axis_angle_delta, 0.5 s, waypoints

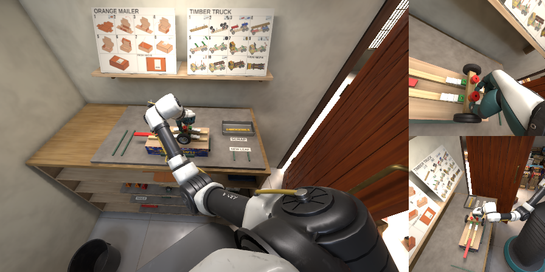R 571 -253 188, 0 1 -100, 58 -81 -1, 17, tips 14 25 124, 16 68 125, 7 44 65, -9 41 57, -22 41 52. Base. Head -33 46. Camera 60 -45 689, 59 -37 -72, -54 -84 0

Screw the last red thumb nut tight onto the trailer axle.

position: 0.2 0.0 0.0; rotation: 0.00 0.00 1.00 66.0; gripper: 1.7; thumb: 0.0 0.0 0.0; index: -0.1 0.1 0.0; middle: 0.0 0.0 0.9; ring: -0.1 -0.1 0.6; little: 0.0 -0.1 0.5
base: 0.0 0.0 0.0
head: 0.7 -0.1
